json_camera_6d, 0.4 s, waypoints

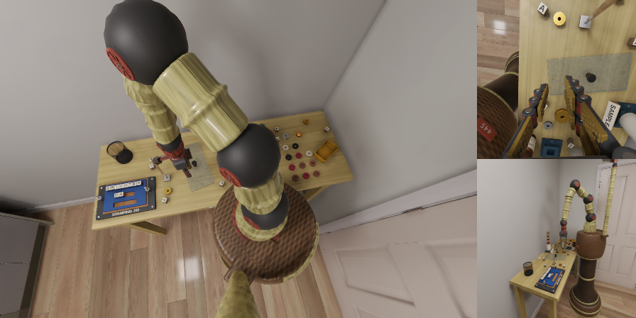R -235 55 932, 0 43 90, -36 -84 40, 29. Camera 1069, 0 -43 -90
{"arm": {"position": [-0.235, 0.055, 0.932], "rotation": [-0.933, 0.322, -0.158, -0.359, -0.841, 0.404], "gripper": 0.029}}

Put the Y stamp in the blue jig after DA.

{"arm": {"position": [-0.092, 0.001, 0.955], "rotation": [-0.886, 0.418, -0.201, -0.464, -0.798, 0.385], "gripper": 0.029}}
